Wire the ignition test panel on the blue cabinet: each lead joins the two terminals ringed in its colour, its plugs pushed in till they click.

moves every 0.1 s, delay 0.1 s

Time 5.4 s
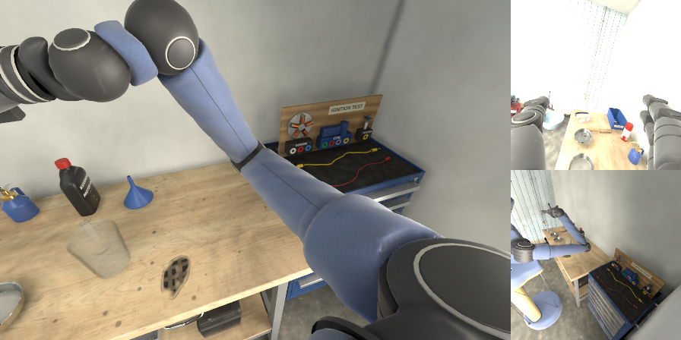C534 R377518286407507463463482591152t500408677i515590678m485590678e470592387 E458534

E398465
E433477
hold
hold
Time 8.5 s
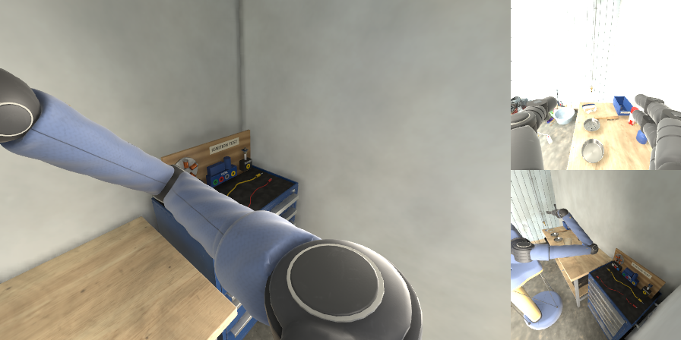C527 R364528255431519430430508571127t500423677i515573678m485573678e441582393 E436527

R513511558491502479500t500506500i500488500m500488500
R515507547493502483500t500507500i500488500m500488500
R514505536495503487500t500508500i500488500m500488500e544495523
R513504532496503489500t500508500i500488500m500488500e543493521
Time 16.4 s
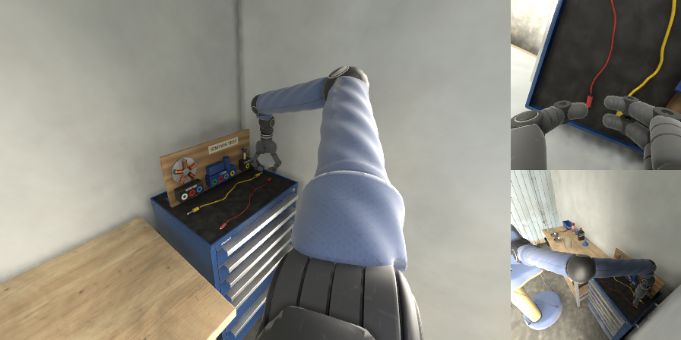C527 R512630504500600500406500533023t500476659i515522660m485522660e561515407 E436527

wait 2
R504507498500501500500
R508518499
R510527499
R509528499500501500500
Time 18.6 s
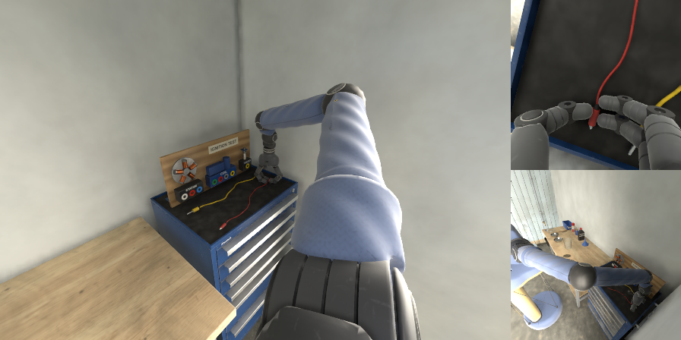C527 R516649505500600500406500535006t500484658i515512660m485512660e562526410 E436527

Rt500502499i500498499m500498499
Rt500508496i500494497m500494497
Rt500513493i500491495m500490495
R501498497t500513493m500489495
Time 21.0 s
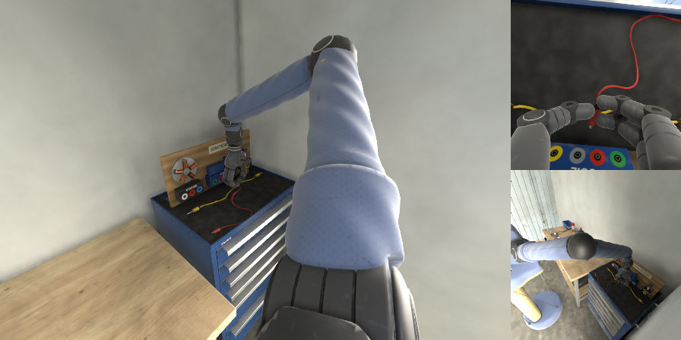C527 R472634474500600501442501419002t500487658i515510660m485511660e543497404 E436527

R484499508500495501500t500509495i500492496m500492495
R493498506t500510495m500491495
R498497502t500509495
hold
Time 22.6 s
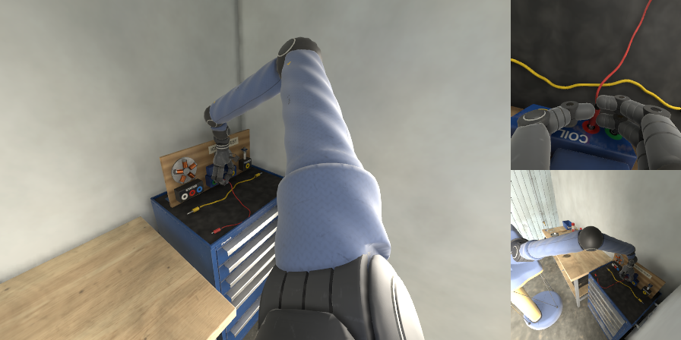C527 R460636484500600500452500412001t500487658i515510660m485511661e526499407 E436527

R490497507501500501500t500520487i500484490m500482489
R492497505
Ri500483490
Rt500519486m500481489
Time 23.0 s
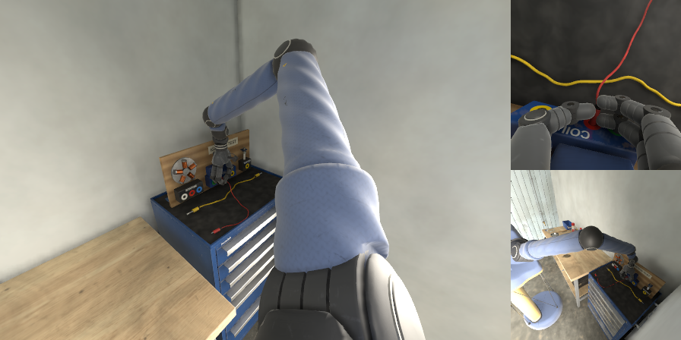C527 R458636486500600500451500413000t500488659i515510660m485511661e524500408 E436527

hold
R494496504
R497496501
R501496498
R501496497
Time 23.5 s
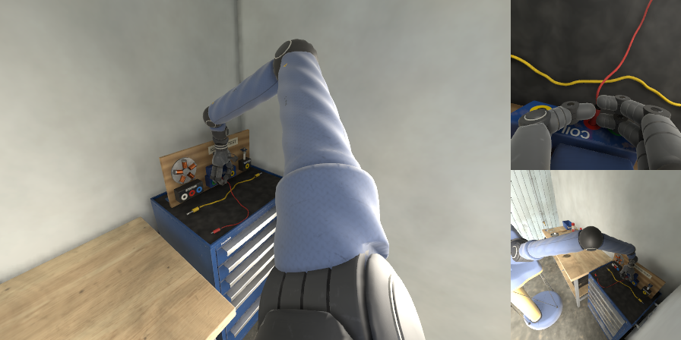C527 R459636486500600500451500413000t500488659i515510660m485511661e526499408 E436527

hold
hold
Rt500519487i500484491m500482490
Rt500505501i500498503m500497503
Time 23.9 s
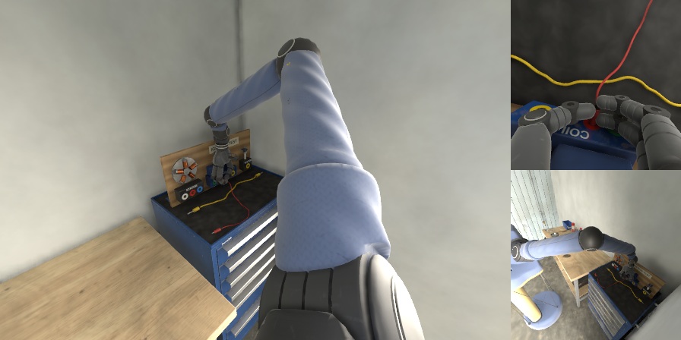C527 R460636485500600500451500413000t500488659i515510660m485511661e527499407 E436527

R500497498t500469518i500534518m500533518
Rt500448518i500561517m500552519
Rt500442512i500559512m500553511
Rt500462501i500537501m500538500
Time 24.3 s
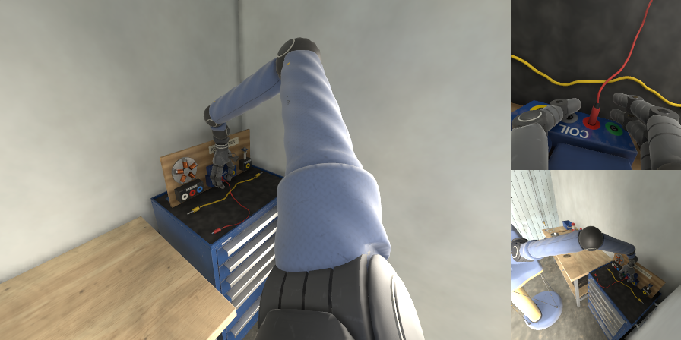C527 R460636485500600500452500412075t500452677i515551679m485547680e527499407 E436527

Rt500477497
Rt500483496
hold
Rt500491498
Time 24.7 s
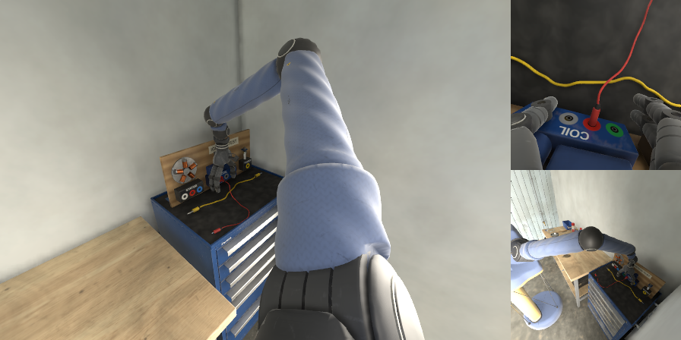C527 R460636485500600500451500413131t500420676i515574678m485574678e527499407 E436527

R500495499t500496499m500501500
R501484498t500498499
R503471497501500500500t500501500
R510469495504504501500t500502500
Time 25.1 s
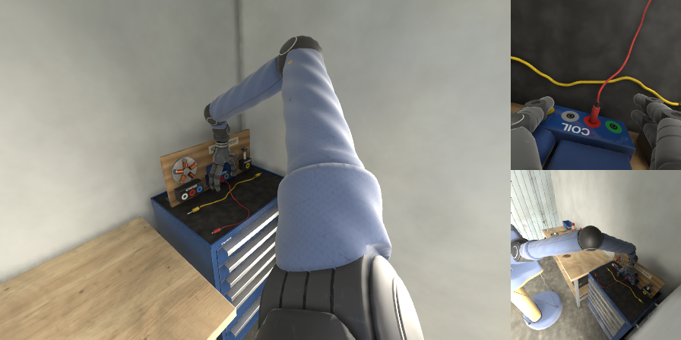C527 R461630484499600501450500413136t500417675i515575678m485575678e530496405 E436527

R516474493507508502500t500504501e524484490
R520479494509511502500t500505502e522479486
R520483495511513503500t500505502e522479485
R520490496513514505500e525482484
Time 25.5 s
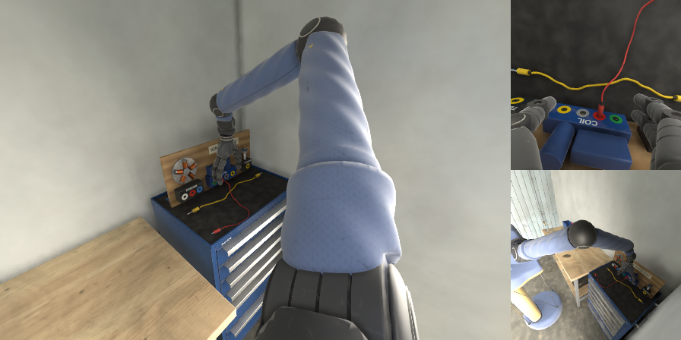C527 R468622483497599514437509423131t500422676i515575678m485575678e542487399 E436527

R521494497514515506500e523482483
R523496498514518508500e516480483
R528496504515524511500e517483484
R532496511515529514500e527499491
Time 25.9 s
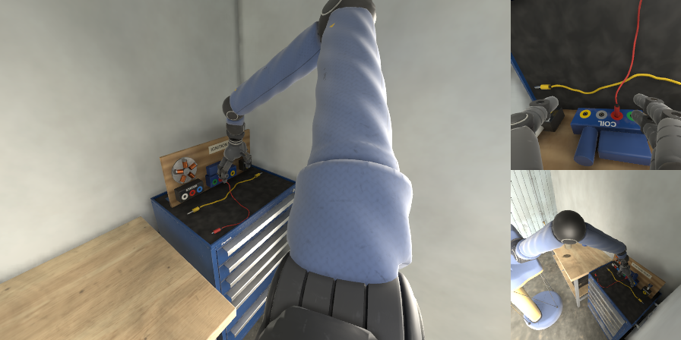C527 R478620484493593537416515447129t500423677i515575678m485575678e551477390 E436527

R533498518508533516500e533516501
R531500524499534515500
R527500528491534513500
R523500528486533511500
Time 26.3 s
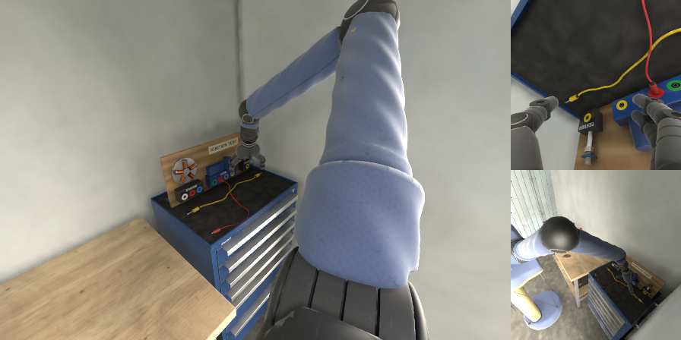C527 R491621495494591541400495496129t500423677i515575678m485575678e562484392 E436527

R519499525483529507500
R518500521483525504500e476526523
R516500519485522503500e473526523
R513501515488517502500e478530522
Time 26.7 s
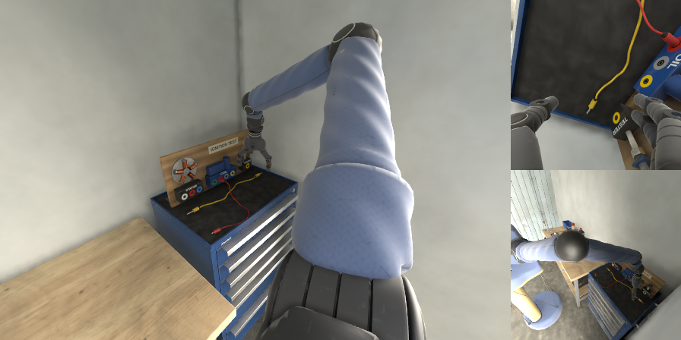C527 R499622505498598519407491537129t500423677i515575678m485575678e556495399 E436527

R512502512490513501500e479531521
R512503511491512500500e474527519
R511503511492512500500e467521517
R510507509494512500500
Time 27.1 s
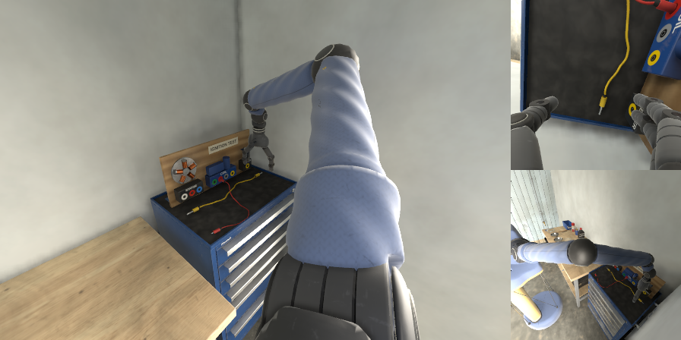C527 R504623510499600505417497555129t500423677i515575678m485575678e548504406 E436527

R510510507496511500500
R508508504498508500500
R505503501
R501499499
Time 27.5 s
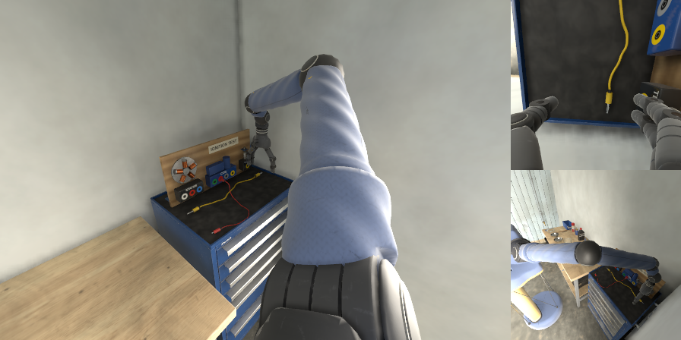C527 R507627513500600500424500565129t500423677i515575678m485575678e544508408 E436527

hold
hold
R500498498500500500500
R501498498
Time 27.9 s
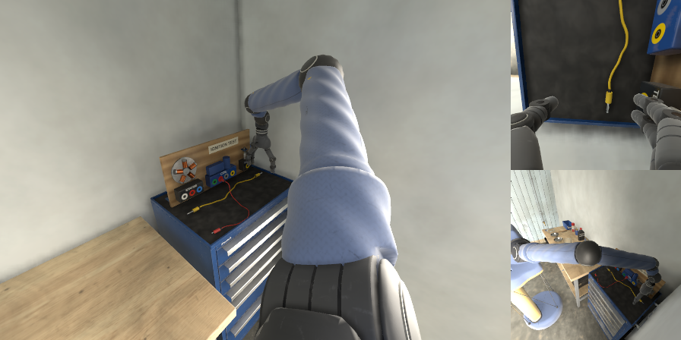C527 R507627513500600500424500565129t500423677i515575678m485575678e543508409 E436527

R501499498t500502500i500497500m500496500
R501506499t500511500i500489500m500488500
R500516500500501500500i500489500m500487500
R500521501t500509500i500489500m500487500
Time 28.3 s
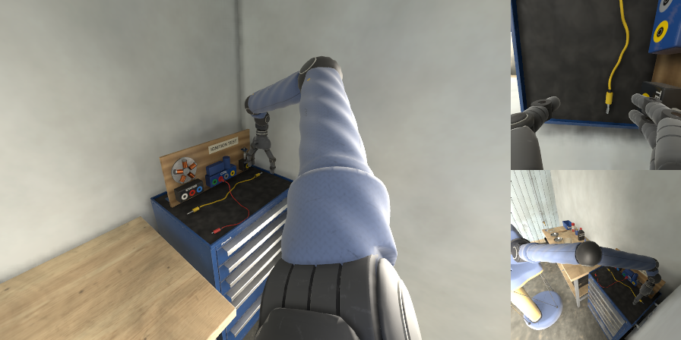C527 R507631514500600500424500565112t500432677i515566678m485565678e542511410 E436527

R500521502t500506500i500489500m500487500
R500518502501501500500t500505500i500489500m500487500
R500516501t500506500i500489500m500488499
R500514500t500508500i500488498m500488493
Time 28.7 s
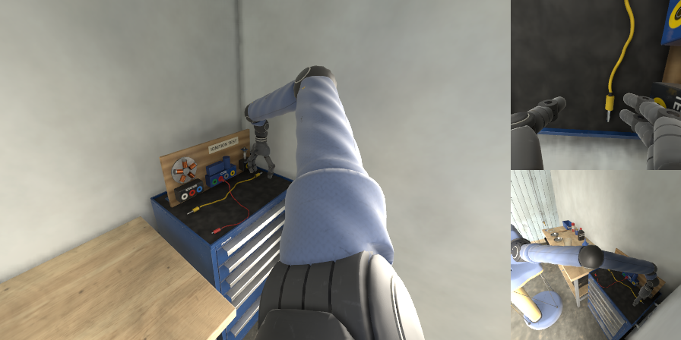C527 R506640515500600500425500566091t500438677i515554678m485550678e541516412 E436527

R501512499t500509500i500488493m500488488
R501508498t500509499i500488487m500487484
R501505497t500509499i500488485m500489489
R500508497t500512493i500489489m500489494
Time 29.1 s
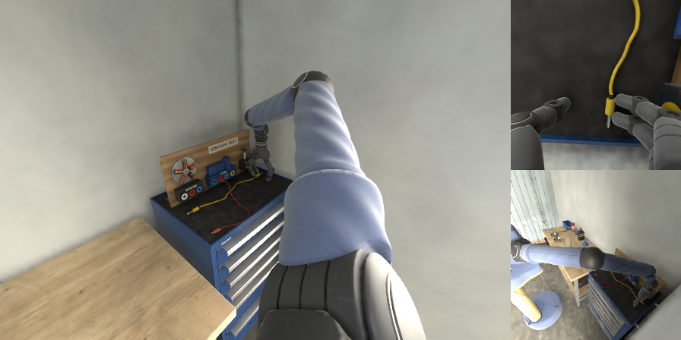C527 R507644516501600500425501566069t500445676i515539669m485535663e540518413 E436527

R500512498t500513491i500489494m500490498
R500513499t500515488i500490498m500494499
R500511499t500520488i500494499m500502500
R499508499t500517491
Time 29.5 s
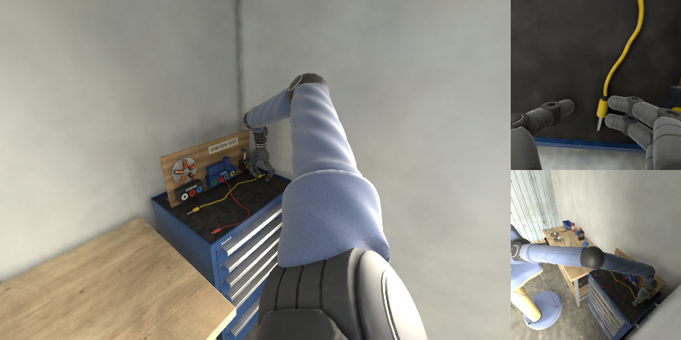C527 R507647516502600499425502566044t500459663i515525660m485526660e537520414 E436527

R498503498502499502500t500512496i500499500
R497497496501498502500t500507499i500499500
R495494493501497502500t500505501
R496494494t500500499i500497499m500493499
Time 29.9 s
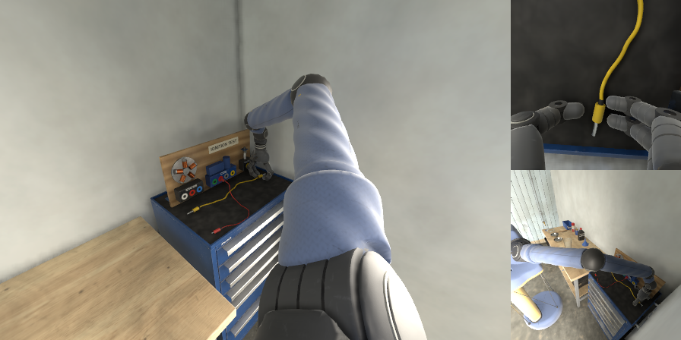C527 R506648515500600499423501564033t500472658i515524660m485529660e539520413 E436527

R499495496t500506497i500492497m500486497
Rt500502500i500500501m500496500
R500498498t500506498i500497499m500499499
Rt500499502i500504502m500504502
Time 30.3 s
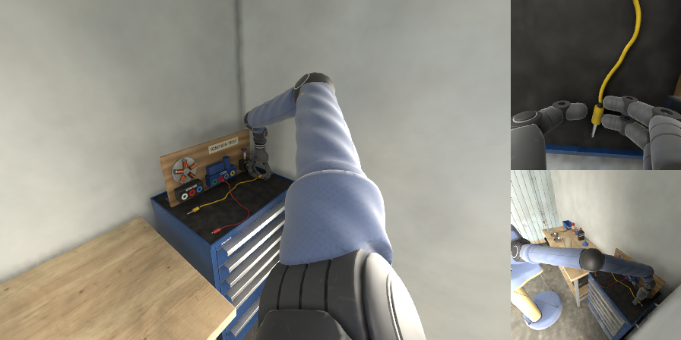C527 R504647514500600500423500563023t500476657i515521659m485522659e541519413 E436527

hold
Rt500501502i500498501m500498501
R500501497500504500500t500505500i500495500m500495500
R499505498500508500500t500506500m500495500
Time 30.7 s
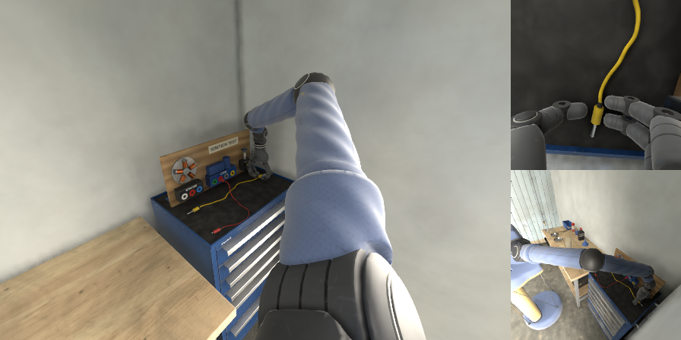C527 R504647514500600500423500564023t500476659i515521660m485522660e541519413 E436527

R500504498500506500500t500505500i500495500m500495500
Ri500495500m500495500
R501501498500501500500
Rt500502500i500496500m500495500
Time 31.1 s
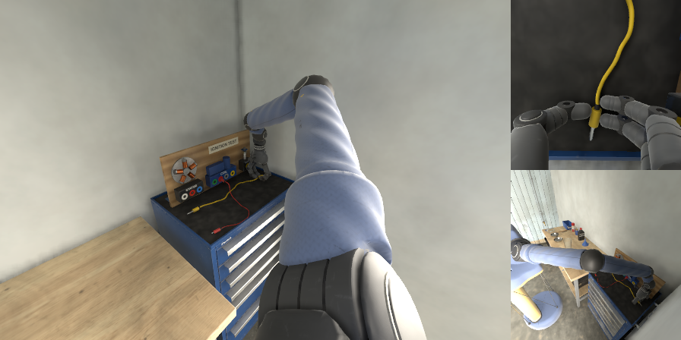C527 R504649514500600500428500569011t500482658i515514660m485516660e541521414 E436527

Rt500498500i500496500m500501500
Ri500496500
Ri500495500
Rt500500501i500501501m500500501
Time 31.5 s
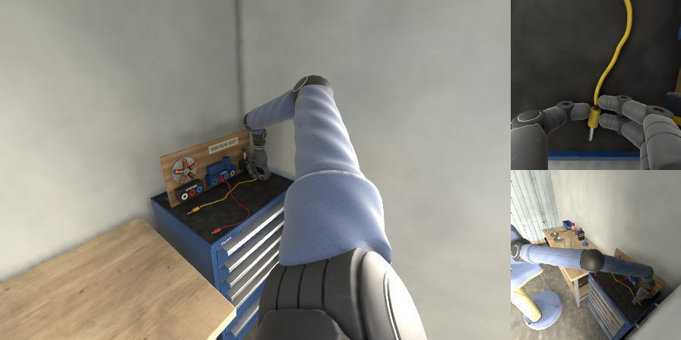C527 R504649514500600500428500569010t500481658i515512659m485516659e540521414 E436527

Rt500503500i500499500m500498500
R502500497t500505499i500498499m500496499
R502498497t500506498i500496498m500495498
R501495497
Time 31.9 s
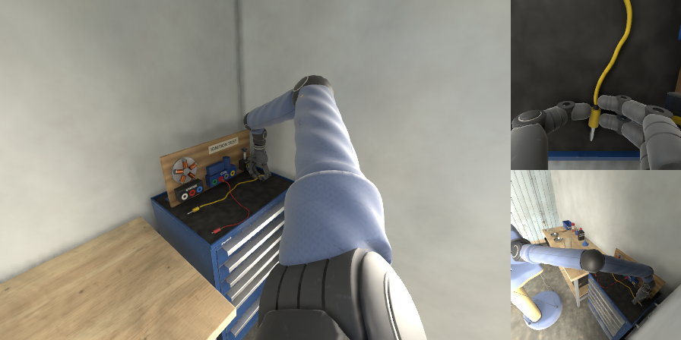C527 R504649514500600500428500570008t500483658i515512659m485515659e541521413 E436527

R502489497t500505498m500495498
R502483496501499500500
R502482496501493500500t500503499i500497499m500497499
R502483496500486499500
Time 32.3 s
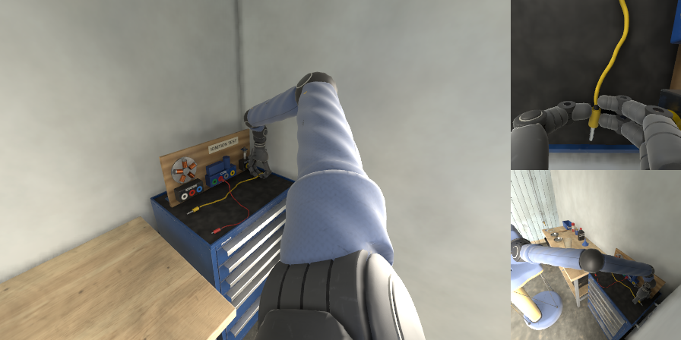C527 R504644513500600501425499566008t500483658i515512660m485515659e543518412 E436527

R501486497499478499500t500504499i500496499m500496499
R501489497499471500500t500505498i500495498
R502490497500467500500m500495498
R502490497501466500500t500506497i500494497
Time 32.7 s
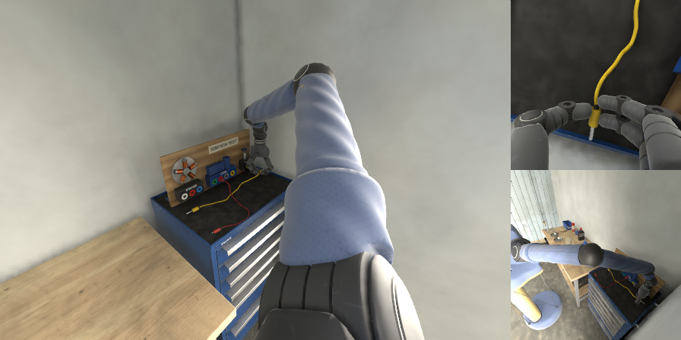C527 R505639513500600500405500531008t500483658i515512660m485515660e540511410 E436527

R501490497500466500500e483488498
R501491497500466500500
R499491497500466499500
R499492497500466500500
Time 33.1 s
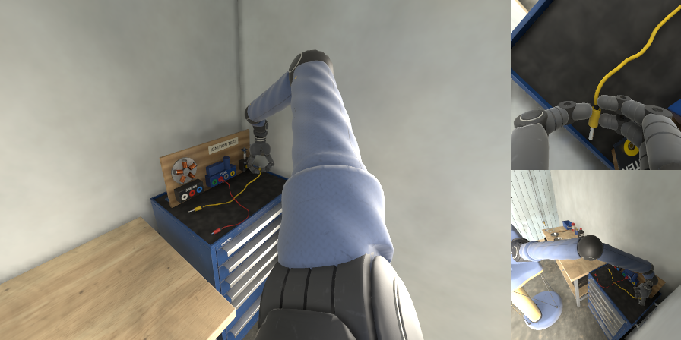C527 R505637513500600500402500480007t500483658i515511660m485515660e535504408 E436527

R498492498501466500500
R497494499501466500500
R495496500500469500500
R494497502500473500500
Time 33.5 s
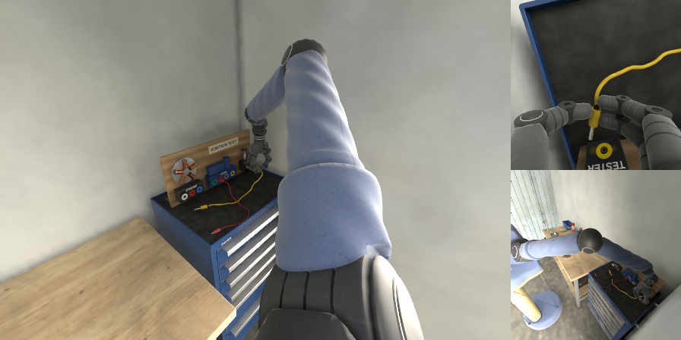C527 R504635513500600500421500439007t500483658i515511660m485515660e531500407 E436527

R495499502500480500500
R496499501501486500500
R497498500501493500500t500505498i500495498
Rt500504498i500496498m500496498
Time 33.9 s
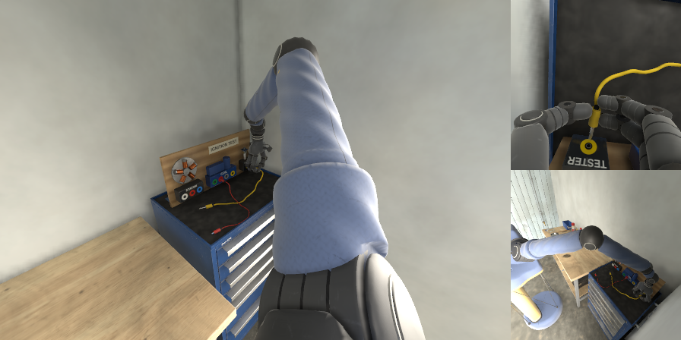C527 R502635514500600500441500419007t500483658i515512660m485515660e525498406 E436527

R500498498500500500500
hold
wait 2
R499500501
R498502503500499500500
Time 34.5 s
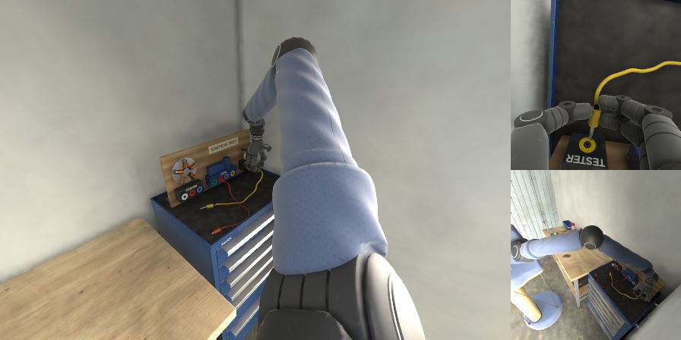C527 R501635514500600500441500419007t500483658i515512661m485515660e524499407 E436527

R497503504500498500500
R496502505
R496501504
R495499503
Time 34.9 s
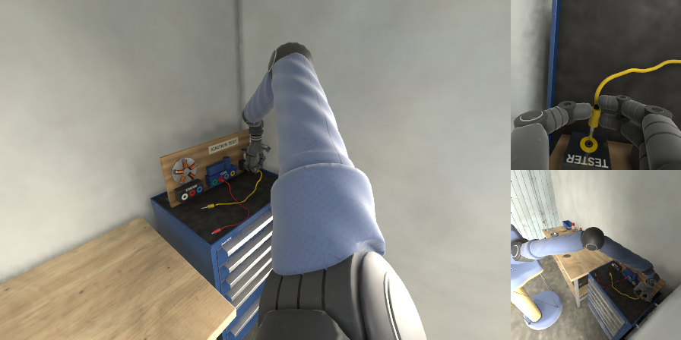C527 R500637517500600500442500418007t500483658i515512661m485515660e521502408 E436527

R494497503
R494497503
R496498502
hold
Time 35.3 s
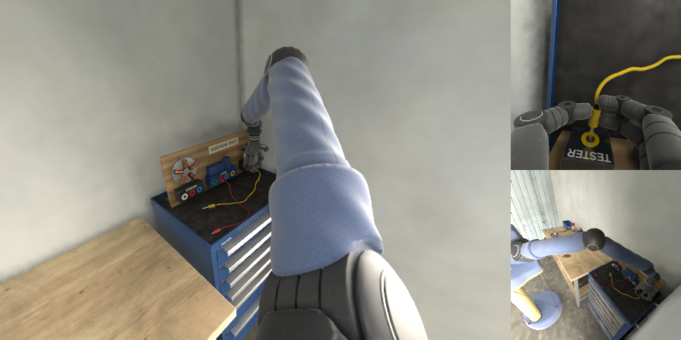C527 R497637519500600500442500418007t500483658i515512661m485515660e519504409 E436527

hold
hold
R498498500t500506498i500495497m500495498
R495498503t500510495i500491495m500491496
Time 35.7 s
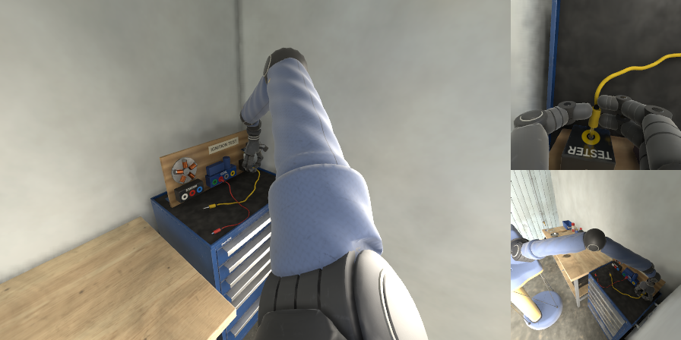C527 R497637520500600500442500418007t500483658i515512661m485515660e519504409 E436527

R493498505t500514492i500488493m500488494
R491497506t500516491i500486492m500486493
R489497507t500517490i500484491m500484492
R489498507t500518488i500483489m500482490
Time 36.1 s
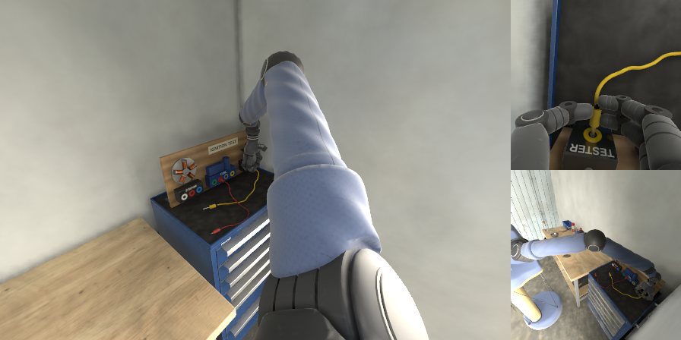C527 R494637522500600500442500418005t500485657i515511660m485515660e515507411 E436527

R488498508i500482490
R487498509
R487498508t500517489
hold
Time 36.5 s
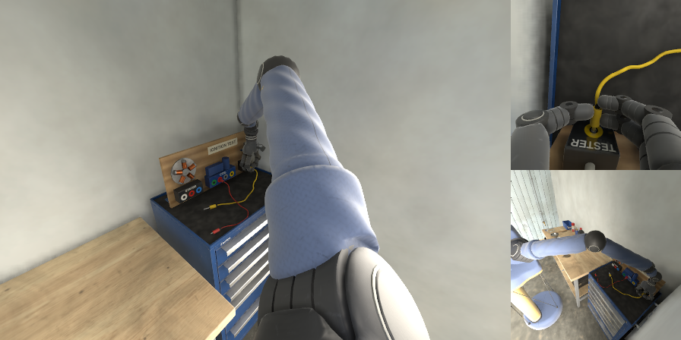C527 R493637524500600500442500419005t500486657i515512660m485515660e513509412 E436527

R488498508
hold
R489498507
R494498502
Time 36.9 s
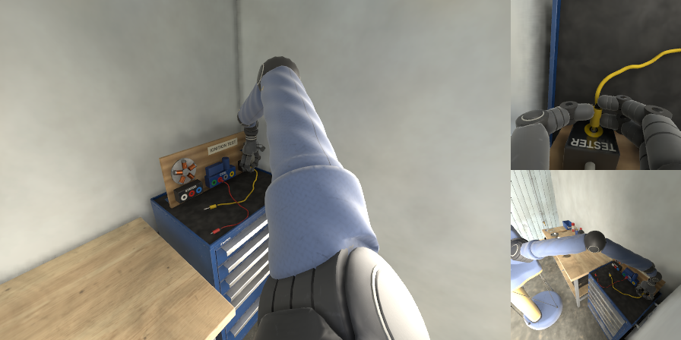C527 R493638524500600500442500419005t500486657i515512660m485515660e514509413 E436527

R500498497
R500498496
hold
R497498497
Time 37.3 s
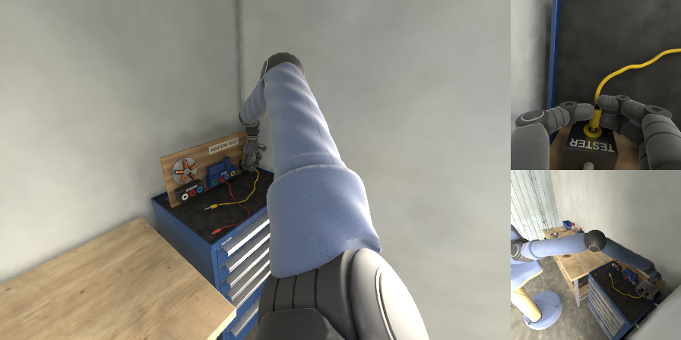C527 R495637522500600501442500418005t500486657i515511660m485515660e517507411 E436527

hold
hold
R496498500
R493498502
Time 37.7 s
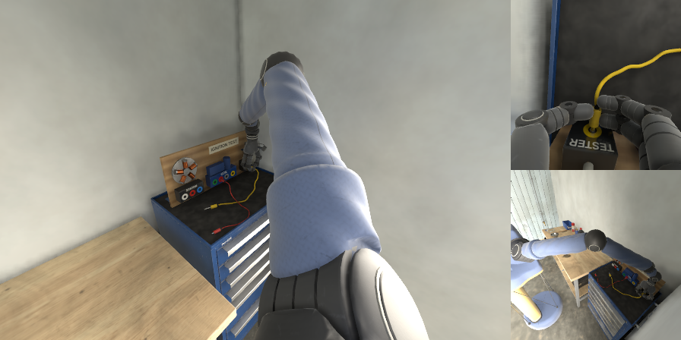C527 R495637522500600500442500418005t500486657i515511660m485515660e516507410 E436527

R491498505
R489498507
R487498508
R488499508
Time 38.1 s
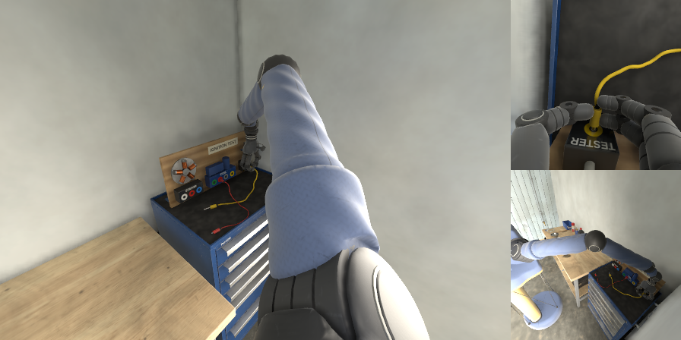C527 R492637524500600500442500418005t500486657i515511660m485515660e513509412 E436527

hold
hold
hold
R497499500
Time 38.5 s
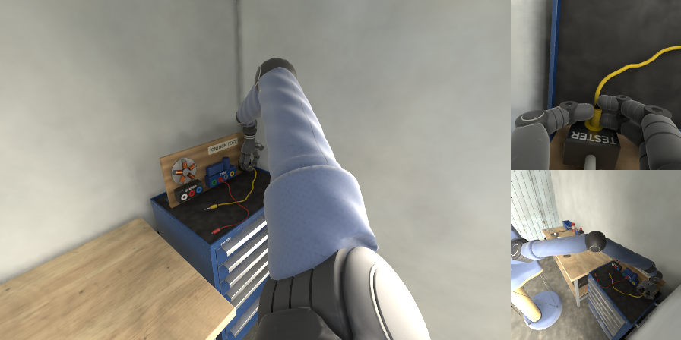C527 R492637525500600500442500419005t500486657i515511660m485515660e512510413 E436527

R501499497
R501499497
hold
R498499497
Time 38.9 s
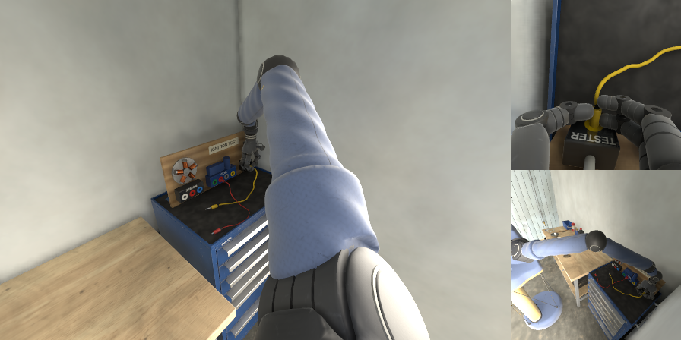C527 R493637524500600500442500418005t500486657i515511660m485515660e514508411 E436527

hold
Ri500483490
Rt500511493i500490493m500489493
Rt500499500i500503498m500500498
Rt500490503i500512500m500508500
Rt500489503i500513501m500510500
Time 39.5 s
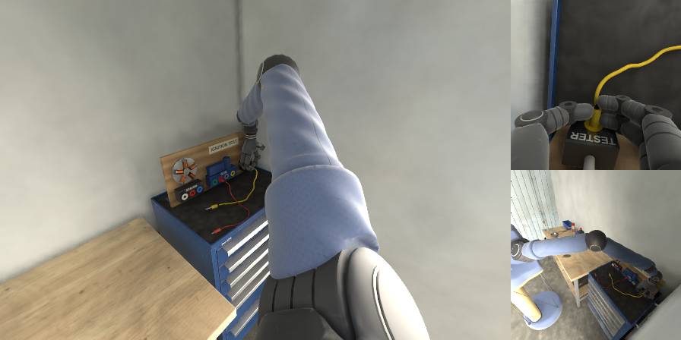C527 R493637523500600500442500418008t500484657i515513659m485516660e514508411 E436527

Rt500489503i500511501m500509500
Rt500496500i500505500m500504500
Ri500501500
R501496497t500501499
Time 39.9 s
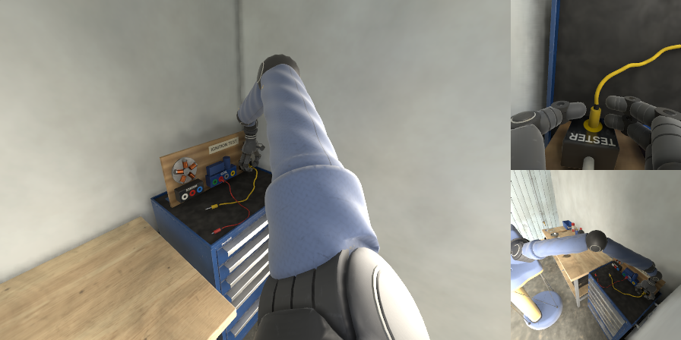C527 R493638523500600500442500418029t500473659i515524660m485525660e515508410 E436527

R502484497
R503472495
R503470488503497500500e503479491
R502475482506495501500e506470487
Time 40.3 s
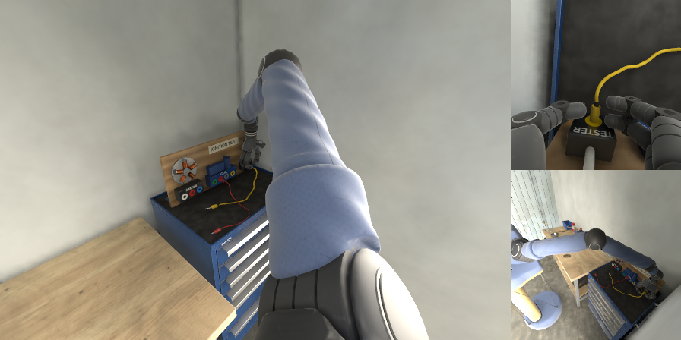C527 R494631522500600501443501418028t500474658i515524660m485525660e517500407 E436527

R502478480507495501500e507468484
R502481480508494501500
R501487478511493500500
R501493475513492501500
